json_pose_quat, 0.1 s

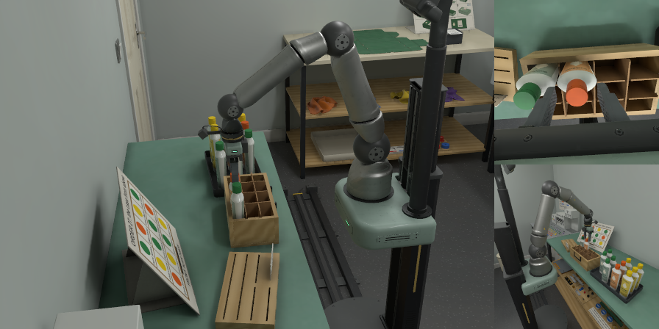R 487 42 202, 0 0 -100, 1 -100 0, 54. Base. Camera 582 1543 1032, -8 -88 -47, -99 11 -4
{"arm": {"position": [0.487, 0.042, 0.202], "rotation": [0.001, -1.000, -0.003, -0.002], "gripper": 0.054}, "base": [0.000, 0.000, 0.000]}

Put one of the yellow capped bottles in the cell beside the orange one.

{"arm": {"position": [0.489, 0.021, 0.225], "rotation": [0.001, -1.000, -0.007, -0.002]}}
